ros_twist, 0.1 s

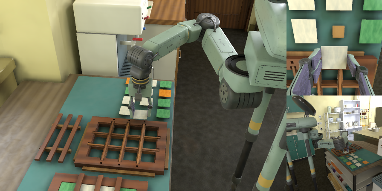R 569 -43 827, 0 0 -100, -100 -7 0, 54. Base. Camera 401 808 1557, 15 -79 -60, -98 -18 0

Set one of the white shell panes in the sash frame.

twist: {linear: {x: 0.021, y: 0.195, z: -0.015}, angular: {x: 0.00, y: 0.00, z: 0.00}}
gripper: {position: 0.051}
cmd_vel: {linear: {x: 0.000, y: 0.000}, angular: {z: 0.00}}
